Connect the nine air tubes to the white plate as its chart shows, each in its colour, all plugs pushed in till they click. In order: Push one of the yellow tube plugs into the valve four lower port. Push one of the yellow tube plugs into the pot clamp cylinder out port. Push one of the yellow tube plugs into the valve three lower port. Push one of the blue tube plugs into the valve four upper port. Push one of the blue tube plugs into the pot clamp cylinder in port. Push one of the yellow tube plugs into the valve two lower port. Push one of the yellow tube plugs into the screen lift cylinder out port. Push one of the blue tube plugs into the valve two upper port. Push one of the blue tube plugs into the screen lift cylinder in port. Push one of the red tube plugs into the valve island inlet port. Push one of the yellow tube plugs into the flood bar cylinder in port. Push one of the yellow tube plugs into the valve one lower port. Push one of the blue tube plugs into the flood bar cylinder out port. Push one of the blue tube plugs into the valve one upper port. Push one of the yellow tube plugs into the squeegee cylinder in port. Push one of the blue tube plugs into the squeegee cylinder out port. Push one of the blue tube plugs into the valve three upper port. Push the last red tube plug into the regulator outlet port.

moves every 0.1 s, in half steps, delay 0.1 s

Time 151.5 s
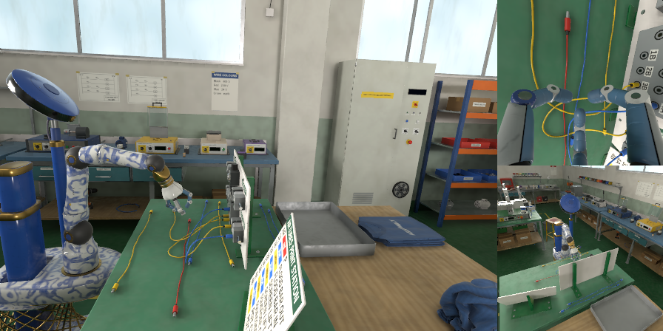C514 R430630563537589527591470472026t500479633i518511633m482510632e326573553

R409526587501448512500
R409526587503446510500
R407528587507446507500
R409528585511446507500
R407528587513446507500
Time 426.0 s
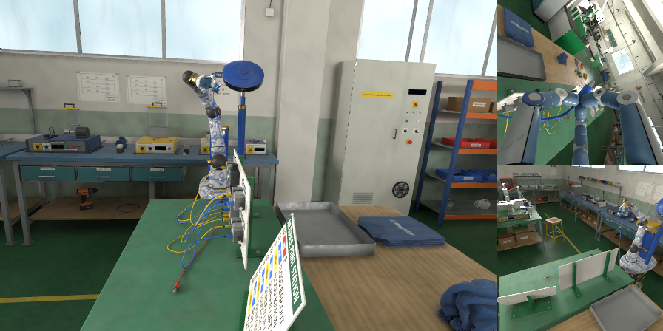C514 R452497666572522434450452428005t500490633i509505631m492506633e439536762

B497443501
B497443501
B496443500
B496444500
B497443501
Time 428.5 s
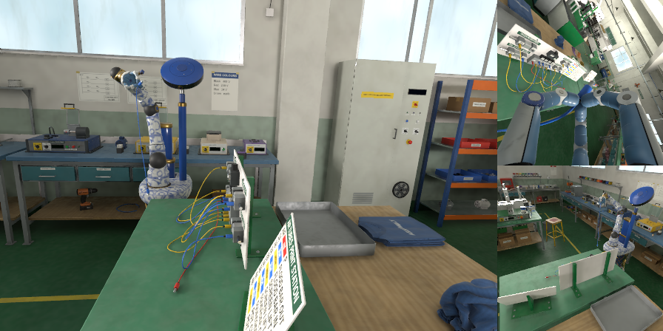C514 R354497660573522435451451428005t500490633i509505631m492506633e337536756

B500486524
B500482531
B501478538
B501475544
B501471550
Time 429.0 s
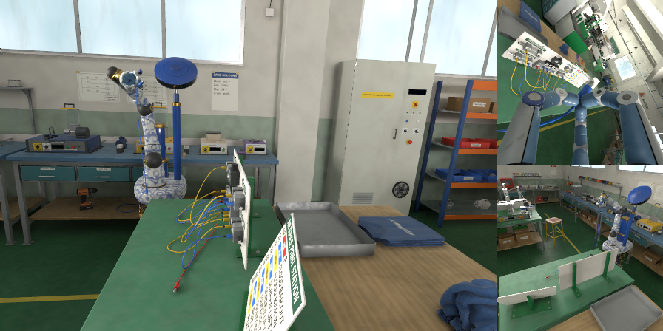C514 R355497660580522444459451423005t500490633i509505631m492506633e329536753

B502467556
B502465561
B502462566
B502460569
B503457574
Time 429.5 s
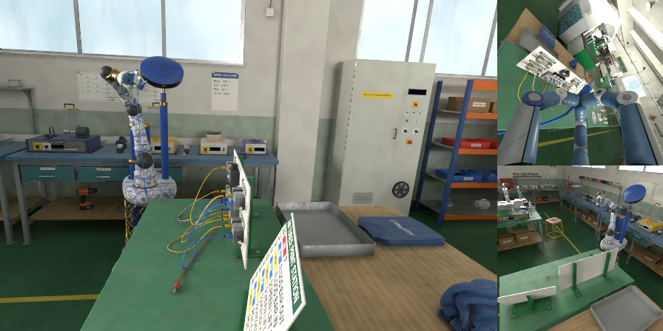C514 R358497659590522463477451416005t500490633i509505631m492506633e313536745

B503455577
B503454579
B504452582
B504451585
B504451584
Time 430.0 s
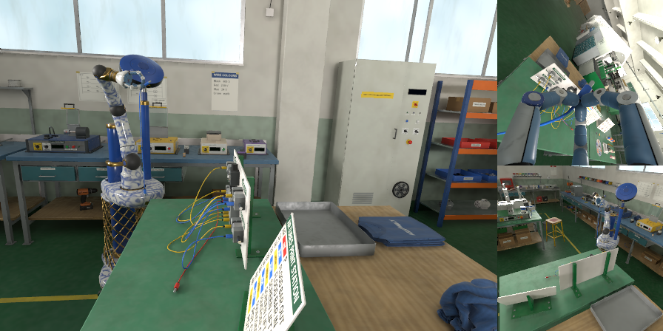C514 R362497659597522491503452413005t500490633i509505631m492506633e294536729

B504450586
B504450586
B504450586
B504450585
B503452582
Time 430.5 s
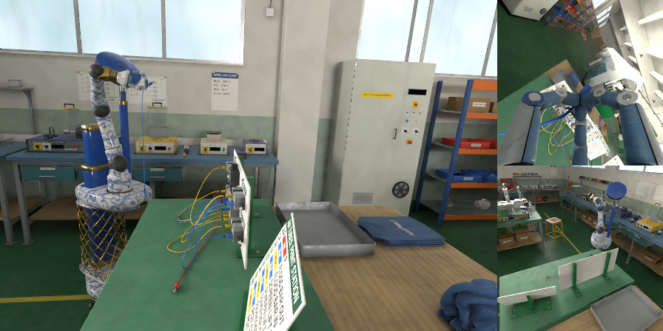C514 R365497660595522522530452418005t500490633i509505631m492506633e279536705

B503453582
B503455579
B503457574
B503459571
B503461567
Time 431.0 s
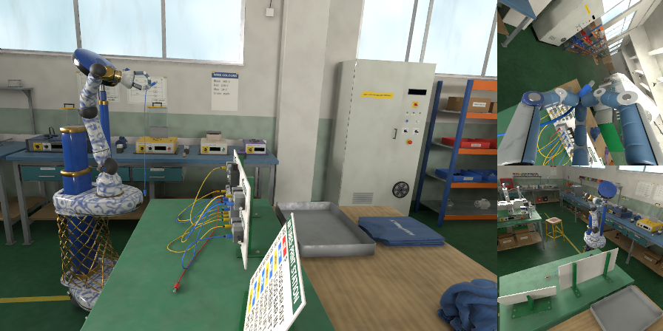C514 R368497663585522548552452430005t500490633i509505631m492506633e273536680

B502463563
B502466557
B501470552
B501473547
B501477540
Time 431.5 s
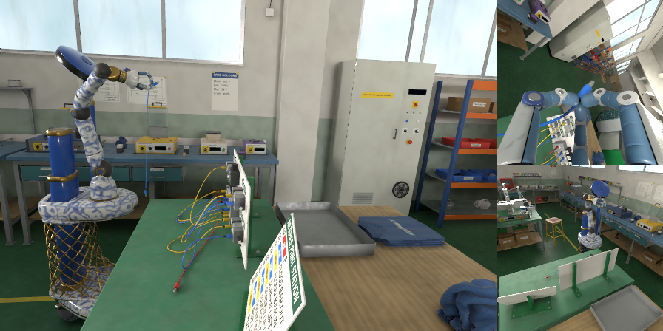C514 R370497665572522565566452443005t500490633i509505631m492506633e273536661

B501480534
B500484527
B500488520
B500493513
B500496507
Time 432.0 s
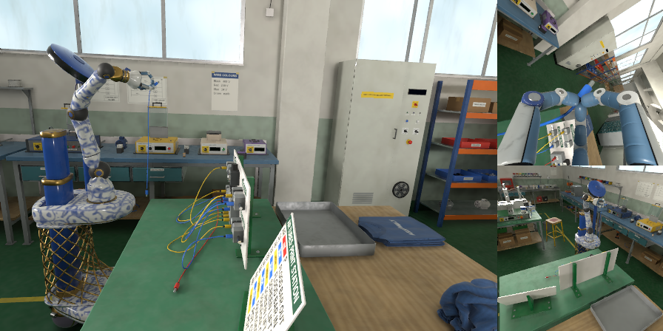C514 R371497666565522573572452450005t500490633i509505631m492506633e275536651

B501495502
B502488500
B503478499
B504468499
B506460499
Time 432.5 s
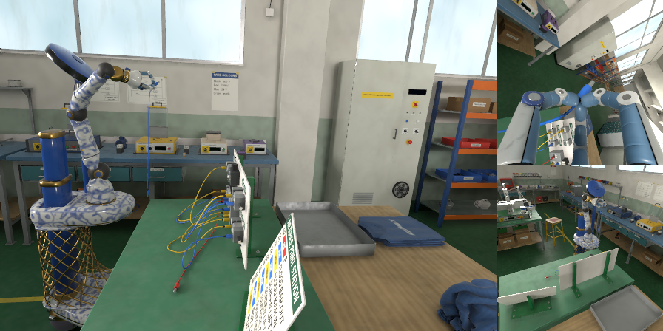C514 R373497660565522573572452451005t500490633i509505631m492506633e277536645

B507452500
B507448500
B508444500
B508443499
B507446499
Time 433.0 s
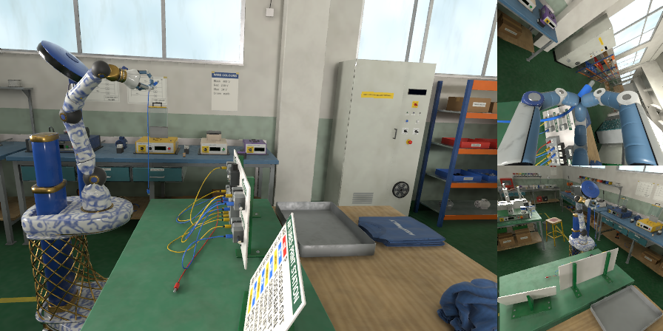C514 R380497634565522573572452451005t500490633i509505631m492506633e284536620

B507450500
B506456500
B505463500
B504473500
B502483500
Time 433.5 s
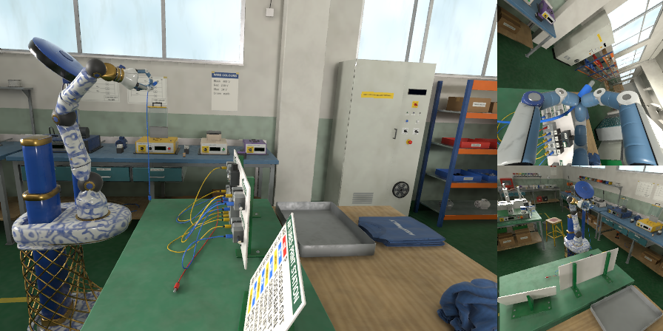C514 R386497610565522573572452451005t500490633i509505631m492506633e290536596

hold
hold
hold
hold
hold
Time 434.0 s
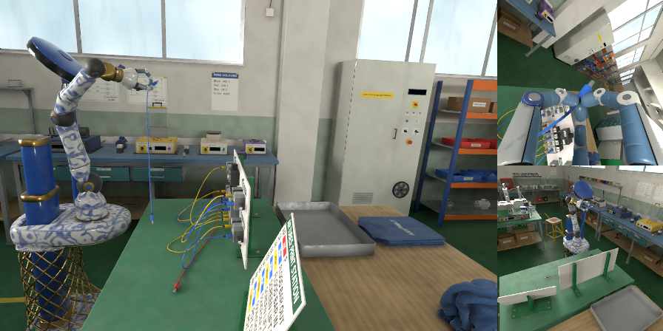C514 R387497608565522573572452451005t500490633i509505631m492506633e291536591

hold
hold
hold
hold
hold
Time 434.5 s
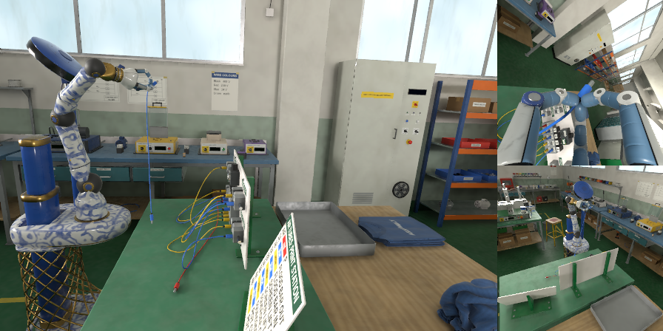C514 R387497608565522573572452451005t500490633i509505631m492506633e291536592

hold
hold
hold
hold
hold
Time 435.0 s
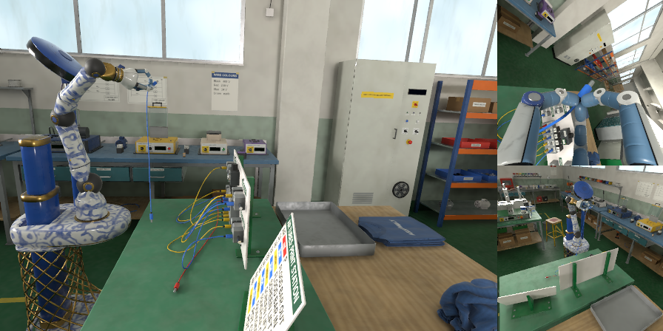C514 R387497608565522573572452451005t500490633i509505631m492506633e291536592

hold
hold
hold
hold
hold
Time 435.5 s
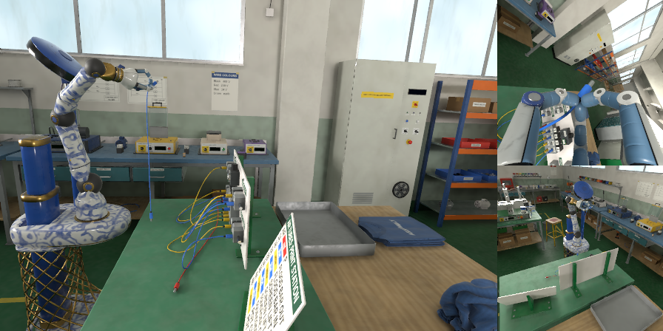C514 R387497608565522573572452451005t500490633i509505631m492506633e291536592

hold
hold
hold
hold
hold
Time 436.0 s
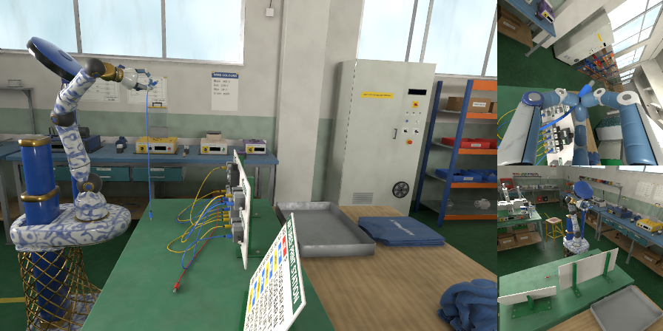C514 R387497608565522573572452451005t500490633i509505631m492506633e291536592

hold
hold
hold
hold
hold
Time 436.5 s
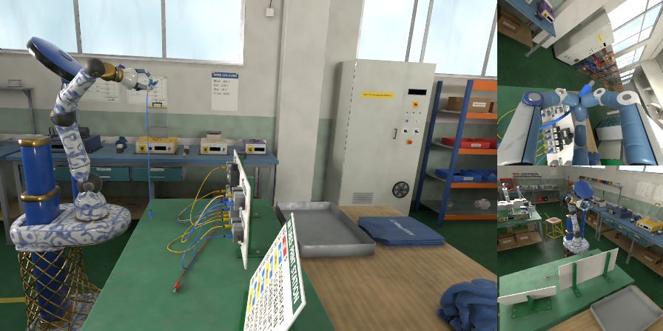C514 R387497608565522573572452451005t500490633i509505631m492506633e291536592

hold
hold
hold
hold
hold
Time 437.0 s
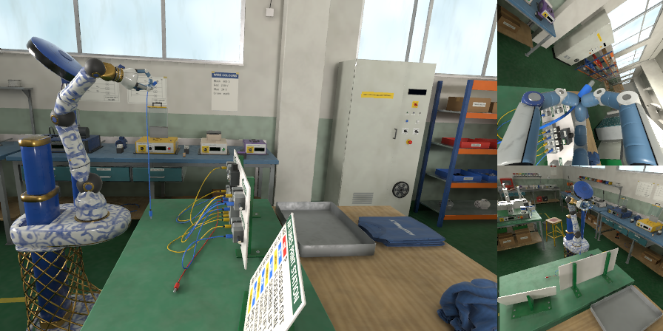C514 R387497608565522573572452451005t500490633i509505631m492506633e291536592

hold
hold
hold
hold
hold
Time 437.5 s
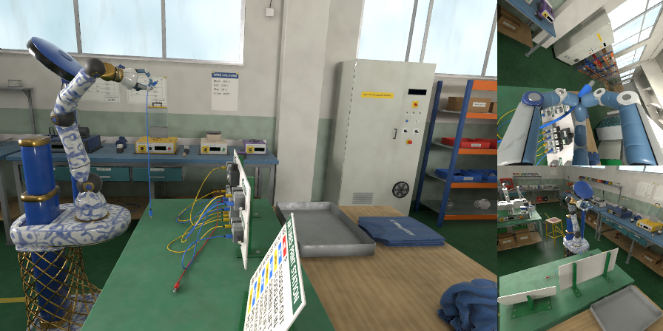C514 R387497608565522573572452451005t500490633i509505631m492506633e291536592

hold
hold
hold
hold
hold
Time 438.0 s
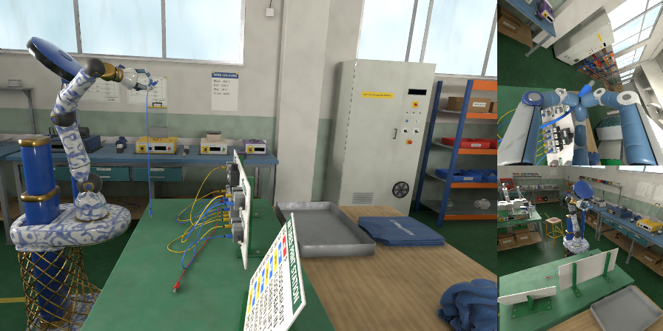C514 R387497608565522573572452451005t500490633i509505631m492506633e291536592

hold
hold
hold
hold
hold
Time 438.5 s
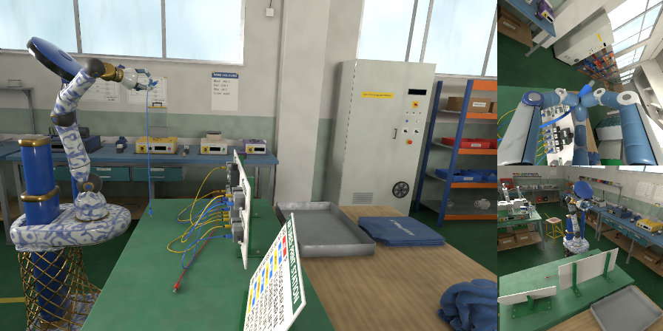C514 R387497608565522573572452451005t500490633i509505631m492506633e291536592

hold
hold
hold
hold
hold
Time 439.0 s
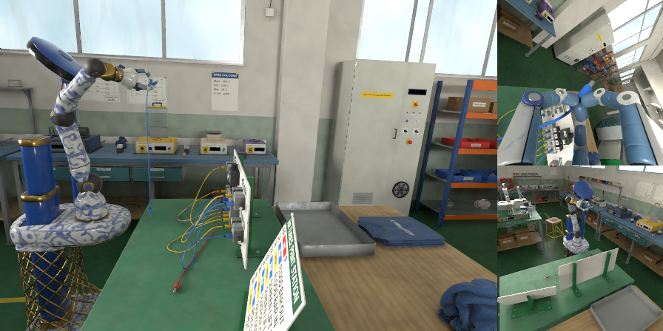C514 R387497608565522573572452451005t500490633i509505631m492506633e291536592

hold
hold
hold
hold
hold
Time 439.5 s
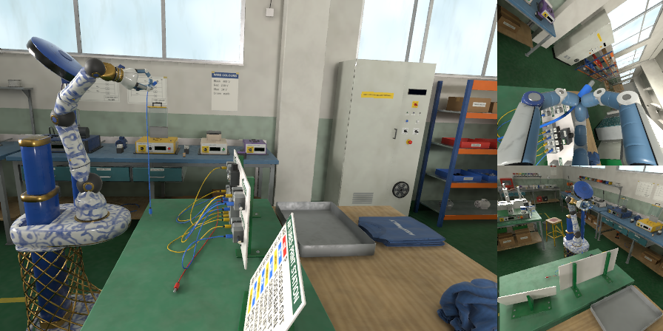C514 R387497608565522573572452451005t500490633i509505631m492506633e291536592

hold
hold
hold
hold
hold
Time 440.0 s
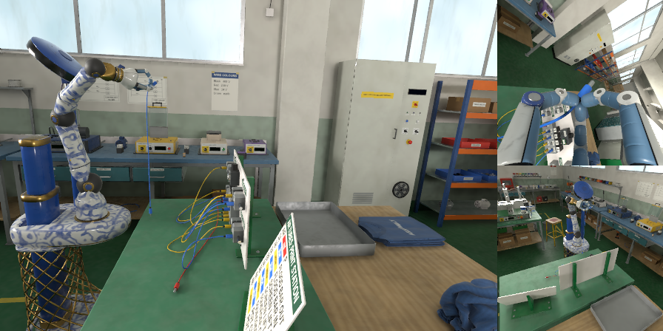C514 R387497608565522573572452451005t500490633i509505631m492506633e291536592

hold
hold
hold
hold
hold
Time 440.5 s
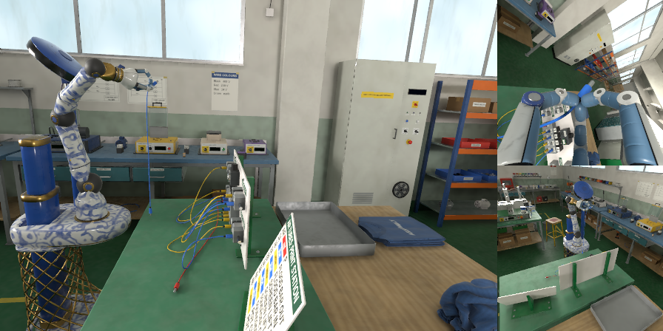C514 R387497608565522573572452451005t500490633i509505631m492506633e291536592

hold
hold
hold
hold
hold
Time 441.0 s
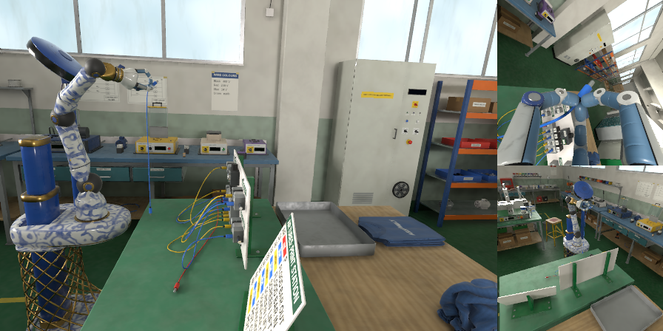C514 R387497608565522573572452451005t500490633i509505631m492506633e291536592

hold
hold
hold
hold
hold
R506498483497508506500
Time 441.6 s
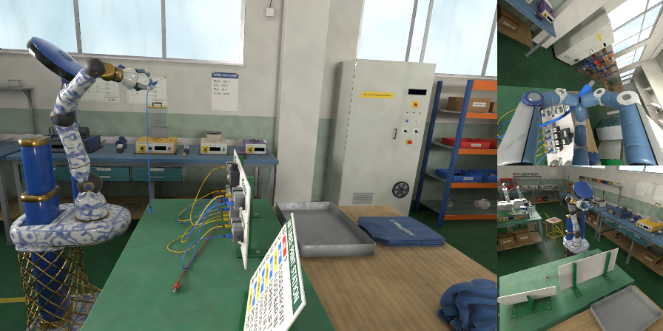C514 R387497608565522573572452451005t500490633i509505631m492506633e291536592

R514498466493518513500
R523498455492526515500
R526498447490532517500
R525498441490536517500
R527498440491538513500
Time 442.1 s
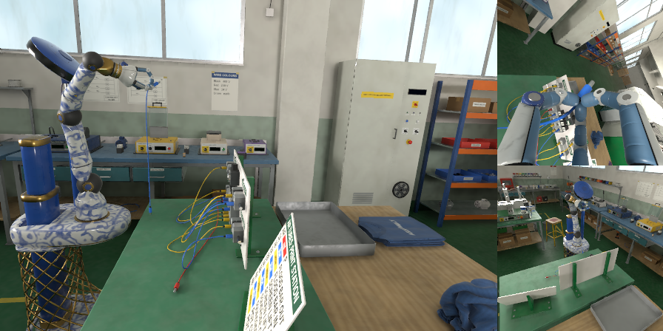C514 R390497600572532562569455443005t500490633i509505631m492506633e299535595

R527498438493540509500m504497497
R527498438493540509500
R525498437495542507500
R524500433496542504500
R520498427496542500500
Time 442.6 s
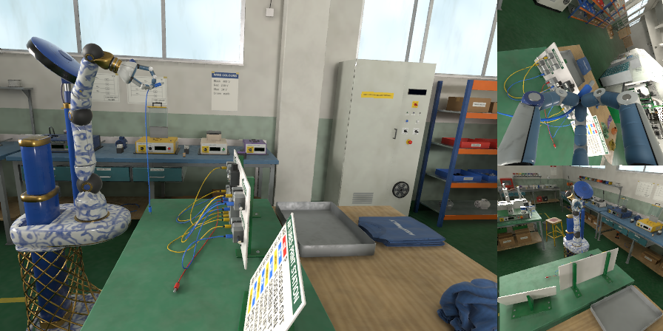C514 R399498581585545528547458423005t500490633i509505631m492506633e308534597

R519500425496542500500
R517500422496542498500
R514500416496542498500
R509502408498544496500
R507504405498544496500
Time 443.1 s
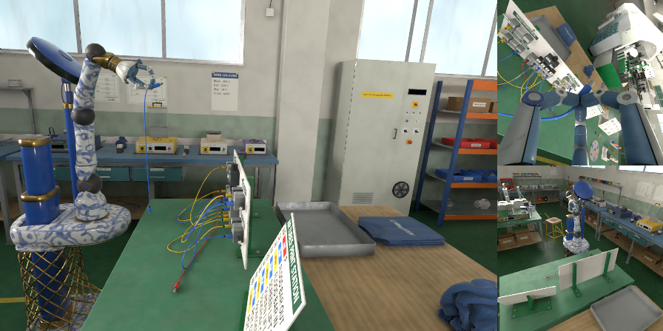C514 R403498562589546497520456412005t500490633i509505631m492506633e311534598

R501504401498542496500
R500504395495542495500
R499506391495542493500
R498506396495540491500
R499504407493536489500
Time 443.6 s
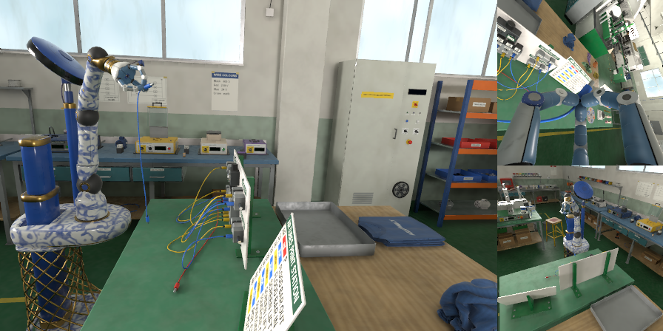C514 R404500532582541460481454413005t500490633i509505631m492506633e316534598

R498502428493528489500
R497500460
R500500486498506496500
hold
R500498500m503497497
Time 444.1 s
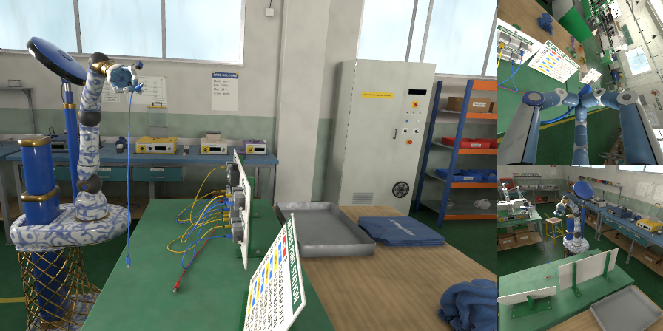C514 R403501516575534443461453421005t500490633i509505631m492506633e318534598

hold
hold
hold
hold
hold
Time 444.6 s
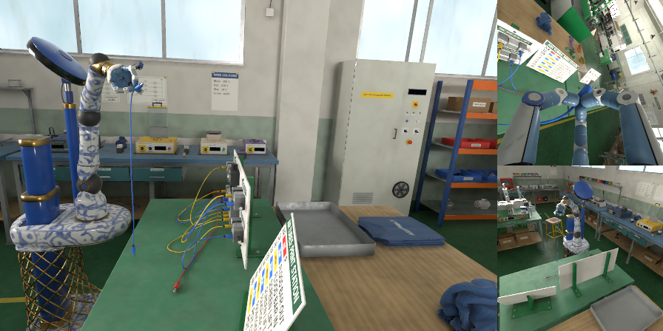C514 R403500516575534443461453421005t500490633i509505631m492506633e317534598

hold
hold
hold
hold
hold
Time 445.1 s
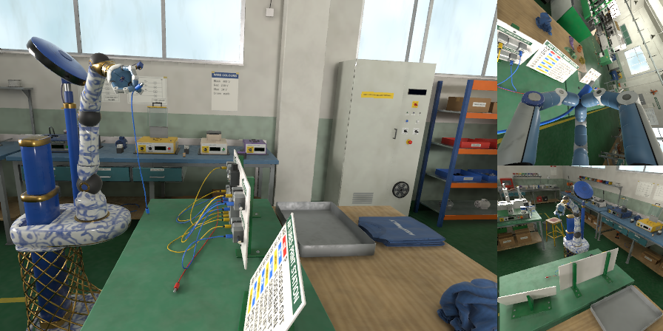C514 R403500516575534443461453421005t500490633i509505631m492506633e317534598

hold
hold
hold
hold
hold
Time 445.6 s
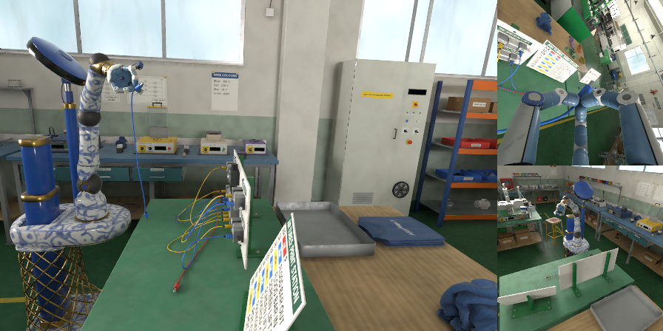C514 R403500516575534443461453421005t500490633i509505631m492506633e317534598

hold
hold
hold
hold
hold
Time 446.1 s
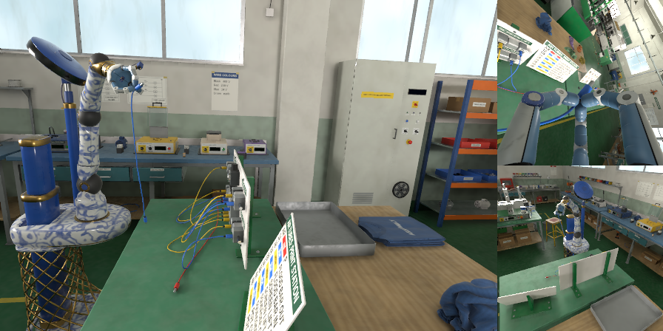C514 R403500516575534443461453421005t500490633i509505631m492506633e317534598

hold
hold
hold
hold
hold
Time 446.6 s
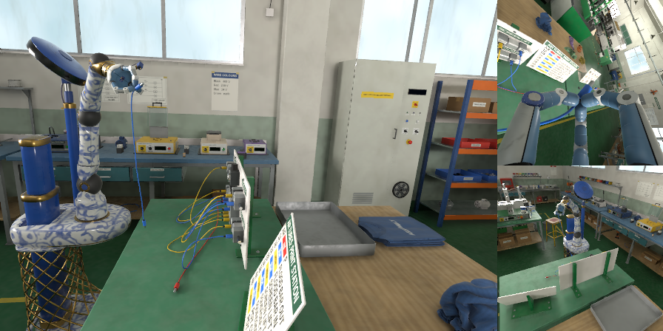C514 R403500516575534443461453421005t500490633i509505631m492506633e317534598

hold
hold
hold
hold
hold
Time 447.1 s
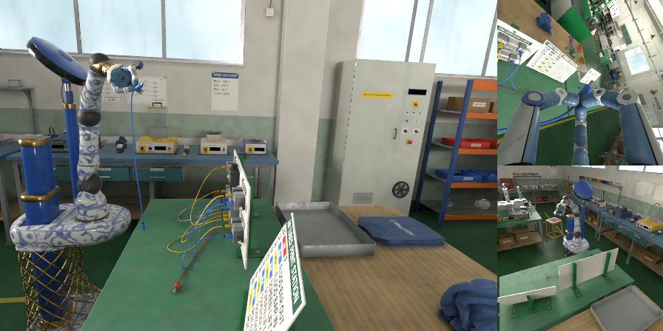C514 R403500516575534443461453421005t500490633i509505631m492506633e317534598

hold
hold
hold
hold
hold
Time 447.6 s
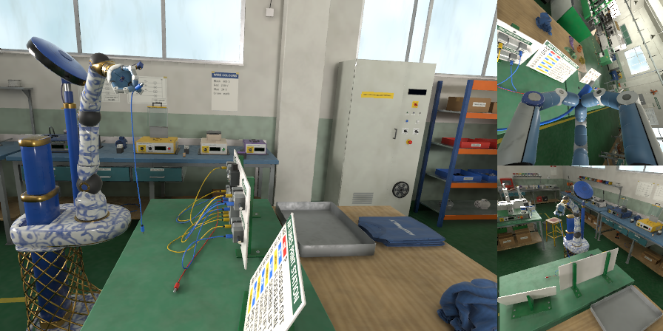C514 R403500516575534443461453421005t500490633i509505631m492506633e317534598

hold
hold
hold
hold
hold
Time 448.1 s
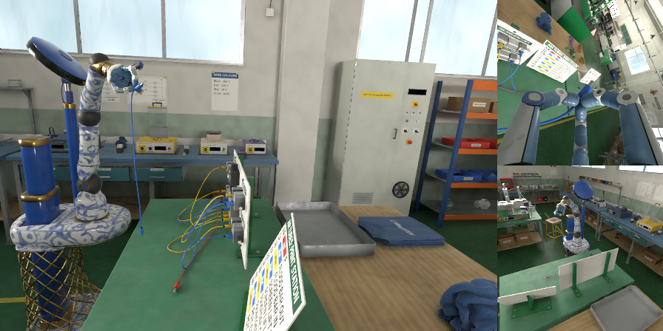C514 R403500516575534443461453421005t500490633i509505631m492506633e317534598

hold
hold
hold
hold
hold
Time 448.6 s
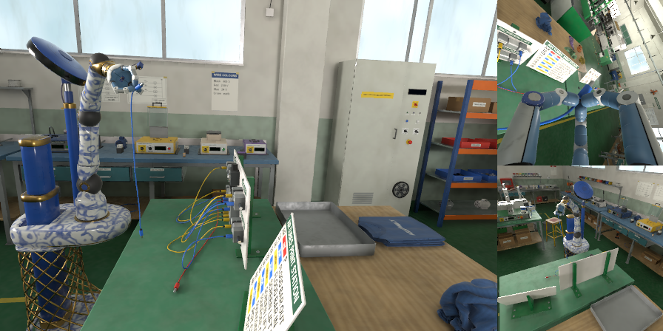C514 R403500516575534443461453421005t500490633i509505631m492506633e317534598

hold
hold
hold
hold
hold
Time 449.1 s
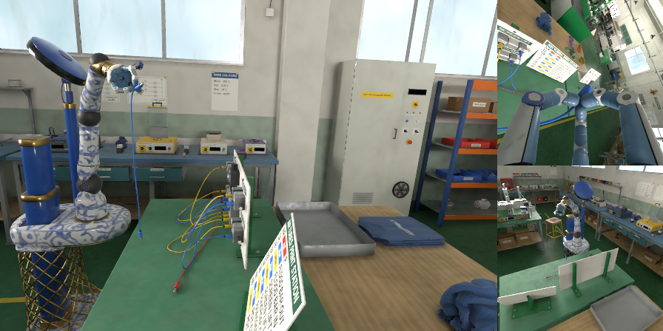C514 R403500516575534443461453421005t500490633i509505631m492506633e317534598

hold
hold
hold
hold
hold
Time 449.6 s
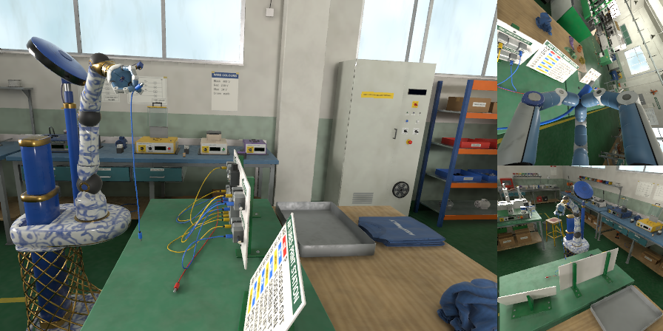C514 R403500516575534443461453421005t500490633i509505631m492506633e317534598

hold
hold
hold
hold
hold
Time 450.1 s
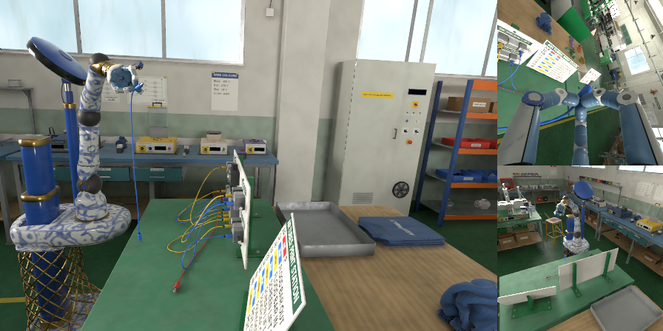C514 R403500516575534443461453421005t500490633i509505631m492506633e317534598

hold
hold
hold
hold
hold
